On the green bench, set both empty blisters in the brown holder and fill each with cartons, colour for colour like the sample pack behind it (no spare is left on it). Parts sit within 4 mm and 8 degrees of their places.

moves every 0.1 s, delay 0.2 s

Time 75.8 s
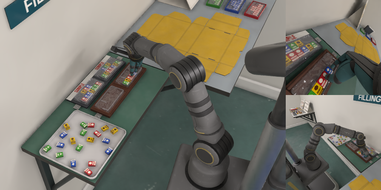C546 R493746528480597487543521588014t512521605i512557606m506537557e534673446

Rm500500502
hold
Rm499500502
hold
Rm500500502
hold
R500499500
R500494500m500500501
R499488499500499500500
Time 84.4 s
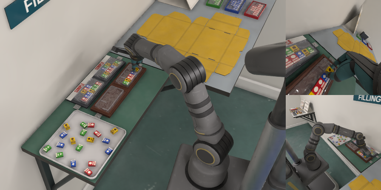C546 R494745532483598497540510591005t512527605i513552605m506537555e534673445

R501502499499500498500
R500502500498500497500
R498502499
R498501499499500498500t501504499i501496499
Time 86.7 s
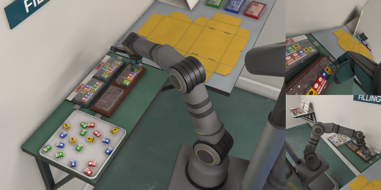C546 R493742529487599495537510593013t512520605i513556605m506537557e534672443

R469497449501471498500t500501500
R464499442501467497500m500500502
R462500439502465497500
R462500438502464497500m500500502
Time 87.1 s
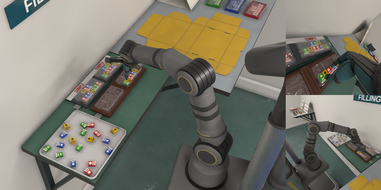C546 R484741513491599493506507600012t513521605i513557606m506535560e541668435

R462500438502464498500
R462500437502464498500m500501501
R462500437503464499500
R462500437503463499500
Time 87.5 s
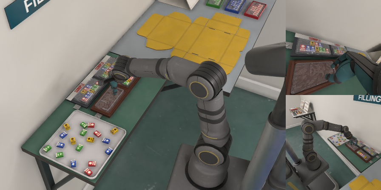C546 R471741490497600494463505593012t513521605i513557606m506535562e546665430

R463501438503463500500m499501501
R463503439502464500500
R466507444502468500500
R470511451502472500500
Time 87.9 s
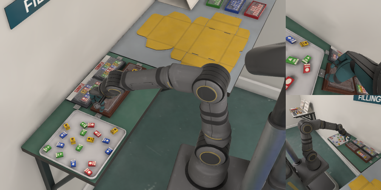C546 R458741468500600498426501568013t513521605i513557606m505536562e548665427

R478513463501479501500
R485511475501485501500
R492508486
R496504494500496500500
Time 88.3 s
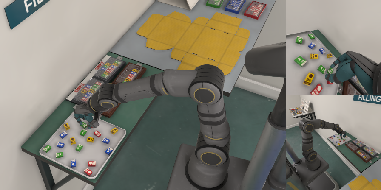C546 R450745453500600500410500544013t513521605i513557606m505537562e544666427

hold
hold
hold
R500503501
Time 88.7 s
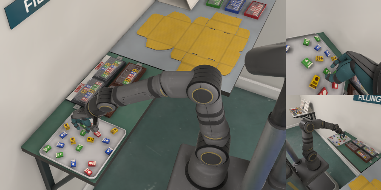C546 R449746452500600500409500541013t513521605i513557606m505537562e543666427

R500507501499500500500
R500509501
R500509501
hold
hold
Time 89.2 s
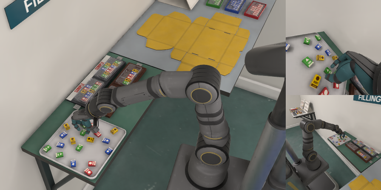C546 R449748452500600500409500541013t513521605i513557606m505537562e542666427

hold
Rt500503500i500497500
Rt500505500i500494500
Rt500505500
Rt500505500i500494500
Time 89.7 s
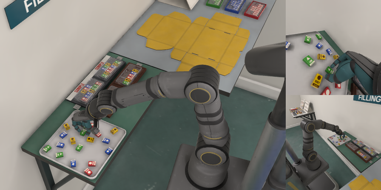C546 R449749452500600500409500541011t513523605i513555606m505537562e542666427

Rt500502500i500498500
Rt500505498i501494498m500500499
Rm500500497
Rt500508498i501492498
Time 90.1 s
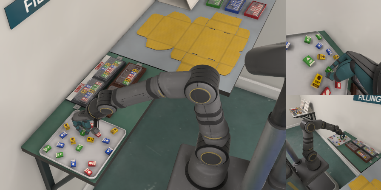C546 R449749452500600500409500541006t513526605i513552606m505537563e542666427

Ri501493498m500500497
Rm500500497
Rt501507498
hold
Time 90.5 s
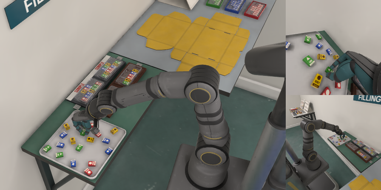C546 R449749452500600500409500541005t512526605i513550606m505537559e542666427

Rm500500498
R500493501
R500487502500501500500
R504481508500504501500
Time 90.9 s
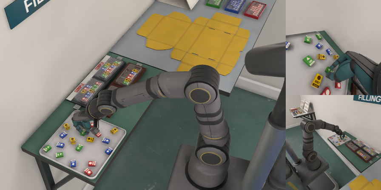C546 R449749452500600500409500541005t512526604i513550606m505537557e542666427

R510481516499509502500
R518482530498517503500
R525485542498524504500
R532491554498531505500
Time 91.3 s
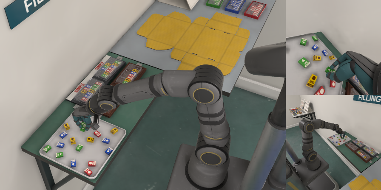C546 R451743455498600499412499547005t512526604i513550606m505537556e546665427

R537496561499535506500
R540499564499537506500
R540500565500538507500
R540500565501538507500
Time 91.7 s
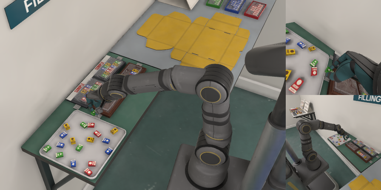C546 R462740474491600498435496576005t512526604i513550605m505537556e551665427

R540500566502538506500
R540500566503538506500
R539500565504538506500
R539501565505539506500
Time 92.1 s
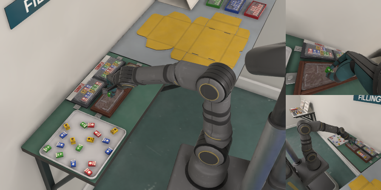C546 R475740497484599504476492597005t512526604i513550606m505537556e550665429

R539502564505538505500
R535504559505535504500
R530505551505530503500
R522506539505523502500e481511520
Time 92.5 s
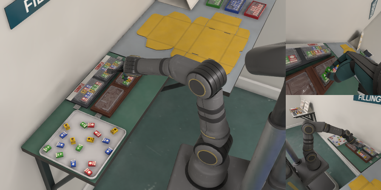C546 R489740520482597517522487597005t512526604i513550606m505537556e542667435

R516506527504516501500
R508504515502509500500
R503502506501504500500
Rt502507498
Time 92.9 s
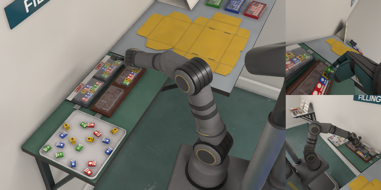C546 R496742534485595526548484587005t512526604i513550606m505537556e536671441

hold
hold
hold
hold
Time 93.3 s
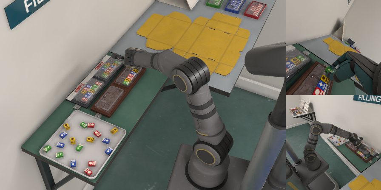C546 R497743535485595527549483585005t513526604i513550606m505537556e536671441

hold
R500500500
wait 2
R500502500502499498500
R500504500503499497500
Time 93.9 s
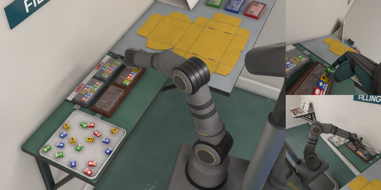C546 R497743535485595527549483585005t514526604i513550606m505537556e536671441

R500505500503499497500
R500504501
R500503499
R501502497499500500500
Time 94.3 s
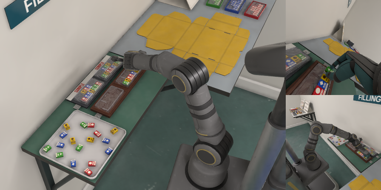C546 R497744535488595530548479585005t514526604i513550606m505537556e535671441

R501501498493499499500
R500501502486498497500
R498501505481498493500t499506499
R497501505481498491500t499505499i500495499
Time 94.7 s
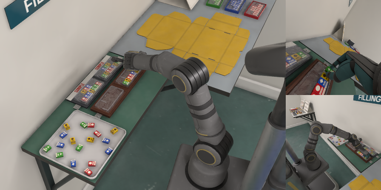C546 R497745534489597523547484587005t514527604i513551606m505537556e535671442

R497501503486498493500t500502500i500498500
Rt501500500i500501500
Rt501499500
Rt501498499i500502499
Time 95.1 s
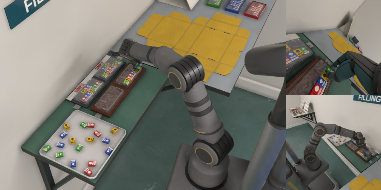C546 R497745535497600505544496590006t514526605i513552606m505537556e533674447

Rt500497500i500503500
Rt500496500i500504500
Rt500496500i500504500
Rt500496500i500502500
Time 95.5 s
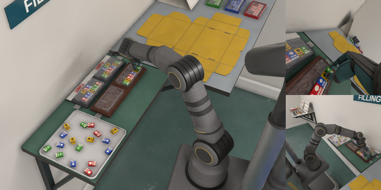C546 R497745535497600505544497590009t514524604i513554606m505537556e533674447

Rt500496500
hold
hold
hold
R500494500
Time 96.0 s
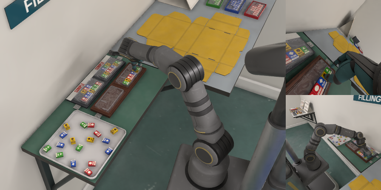C546 R497745535497600505544497590015t514520604i513557606m505537556e533674447

R499488499t501500500
R495487494500497500500t500502500i500501500m500500502
R489491486500494500500t499503500m500500504
R479495474500488499500m500500504
R470497463499483499500m500499503
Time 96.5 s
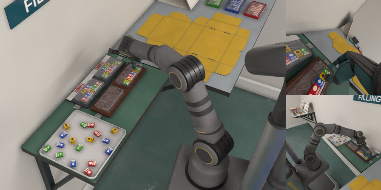C546 R496742533497600505542497591014t514520604i513557606m505537557e534673446

R462498453499478499500m500500503
R457499446499475500500
R455500442499473500500
R453500441499473499500
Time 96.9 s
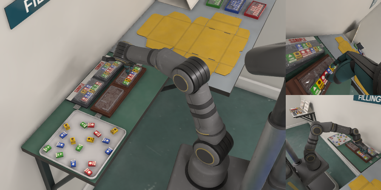C546 R485741520497600504522497597012t513522604i513558606m505536561e537670439

R453500441498473499500
R454500442498473499500
R454499442499472499500
R454500441499472499500
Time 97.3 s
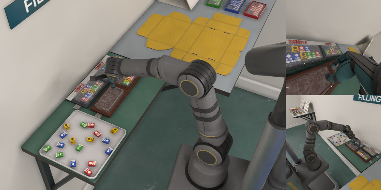C546 R469741499497600502489497599013t513522604i513558606m505537562e539668433

R453500441499473499500
R453500441499473499500
R453501441499473499500
R454502442499473499500
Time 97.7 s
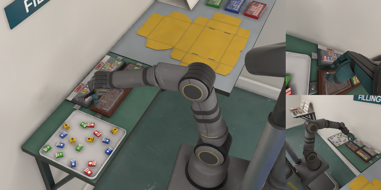C546 R453741478498600501457499590013t513522604i513558606m505537562e537668431

R458506447499475499500
R464510455500479500500
R473512466500484500500
R481512476500489500500
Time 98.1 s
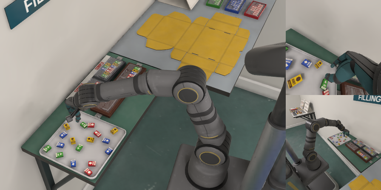C546 R438742457500600500431500572013t513522604i513558606m505537562e531670430

R489508487500493500500
hold
hold
hold
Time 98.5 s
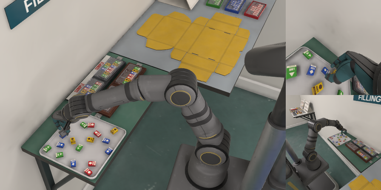C546 R432746449500600500422500562013t513522604i513558606m505537562e528672430

hold
hold
hold
R501499501
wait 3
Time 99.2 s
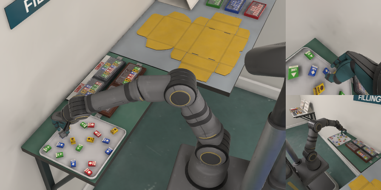C546 R432746449500600500422500562013t513522604i513558606m505537562e528672430

R500505501
R499509501
R499511501
R499509501
R500506501
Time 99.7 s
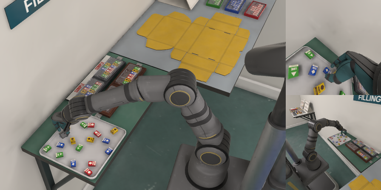C546 R432748449500600500422500562013t513522604i513558606m505537562e527672430

hold
hold
Rt499501501i499496500
Rt499504501i499494500
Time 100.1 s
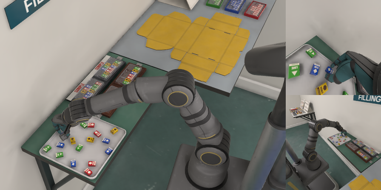C546 R432749449500600500422500562013t513522604i513558606m505537562e526673430

Ri500494500
Rt500506500i501493500
Rt500504499i501496499
Rt500508498i501492498m500500498
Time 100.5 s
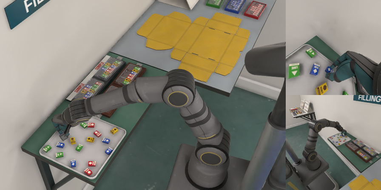C546 R432749449500600500422500562007t513525605i513552606m505537562e526673430

Rm500500497
Rt501507498
Rm500500497
hold
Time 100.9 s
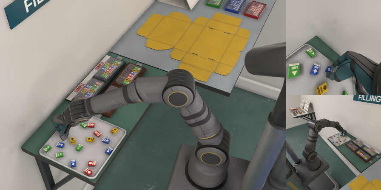C546 R432749449500600500422500562005t512527605i513551606m505537560e526673430

Rm500500497
hold
R500499501
R500494501
R501487502499501500500
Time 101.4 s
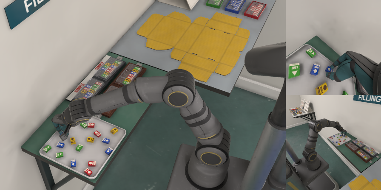C546 R432749449500600500422500562005t513527605i513551606m505537556e526673430

R505481507499504500500
R510480515498508500500
R519482527497514499500
R527485539496519499500
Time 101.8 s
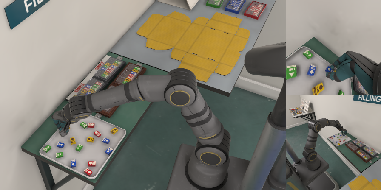C546 R433744451500600499424501565004t513527605i513551606m505537556e529671430

R535490550495525499500
R539495556495529500500
R542499559494531500500
R544500560494531500500
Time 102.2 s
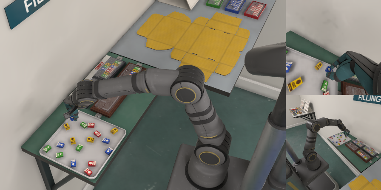C546 R444740467500600493445505583004t513527605i513551606m505537556e534669431

R544500560494531501500
R544500560494531501500
R544500560495531502500e503502516
R544500560495531502500
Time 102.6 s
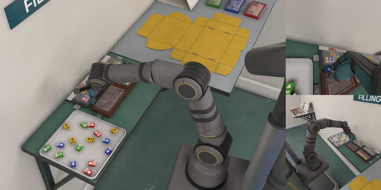C546 R459740488495599487480512597004t513527605i513551606m505537556e536669435

R544501560495531503500
R543502559496531503500
R540504554497528504500
R534506546498524503500
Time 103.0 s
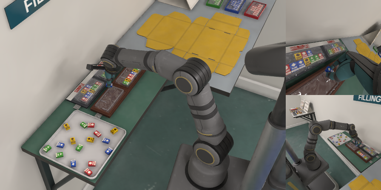C546 R473741509486598484517519597004t513527605i513551606m505537556e536671441

R526507535498519503500
R518506524499513502500
R510504514500507501500
hold
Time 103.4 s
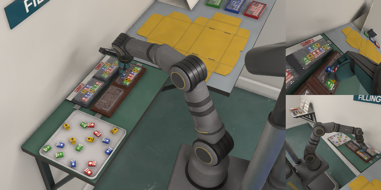C546 R483743523478597485540522589004t513527605i513551606m505537556e534673447

R501500502500501500500
R500500500
hold
hold
hold
